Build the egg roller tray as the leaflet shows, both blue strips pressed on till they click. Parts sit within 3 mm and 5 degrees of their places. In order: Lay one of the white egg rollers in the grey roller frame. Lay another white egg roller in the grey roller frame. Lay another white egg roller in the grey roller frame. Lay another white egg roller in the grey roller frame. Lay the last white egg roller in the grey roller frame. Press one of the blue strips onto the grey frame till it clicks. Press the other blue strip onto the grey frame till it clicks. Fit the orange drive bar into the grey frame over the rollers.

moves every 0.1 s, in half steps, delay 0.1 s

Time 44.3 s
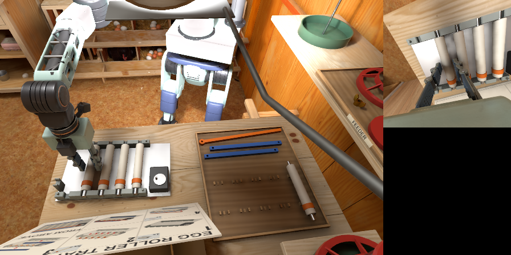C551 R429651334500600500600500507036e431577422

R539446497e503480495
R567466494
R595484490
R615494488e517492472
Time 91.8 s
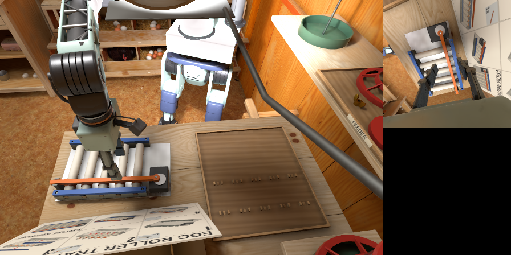C551 R458627321500600500506500400060e444555408

hold
hold
hold
hold
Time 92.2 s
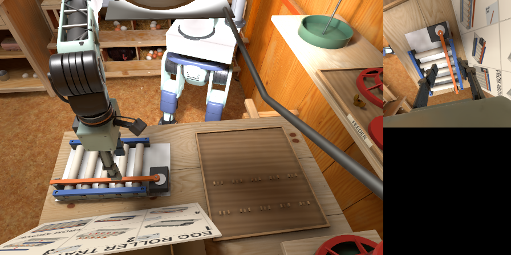C551 R458627321500600500506500400060e444555408

hold
hold
hold
hold
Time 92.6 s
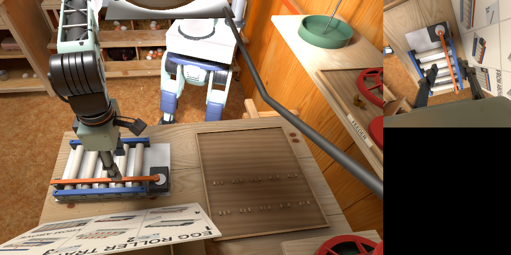C551 R458627321500600500506500400060e444555408

done
